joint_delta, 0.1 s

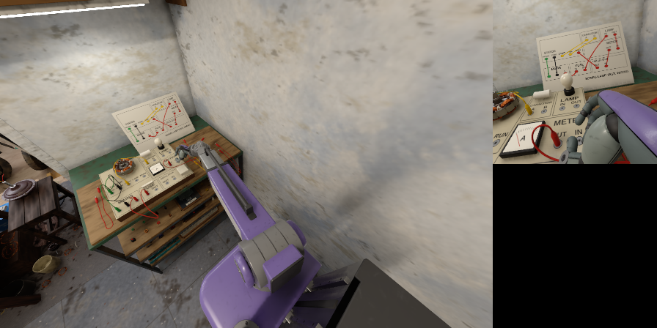R joints 12 78 115 53 -39 -5, 781 -10 954, 26 70 -67, 94 -35 0, 7, tips 18 29 104, 18 66 105, 7 36 87, -8 31 78, -18 32 70. Torso joints 697. Base. Head -42 50. Camera 14 119 1673, 48 -43 -76, -67 -74 0

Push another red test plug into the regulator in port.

R502510500490499501499t500500500i500499500m500500500r500499499l500500501 B500500500
